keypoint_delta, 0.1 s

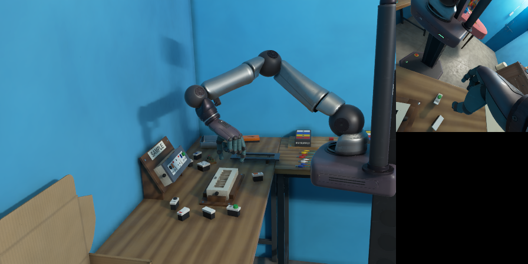R 83 447 1220, 0 100 0, 88 0 -48, 38, tips 15 10 124, 15 84 125, 6 44 75, -10 40 66, -22 39 60. Base. Camera 1465, -2 28 96, 100 7 0

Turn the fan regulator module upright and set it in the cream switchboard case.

R501525500t500500500i500500500m500500499r500500500l500500500 B500500500
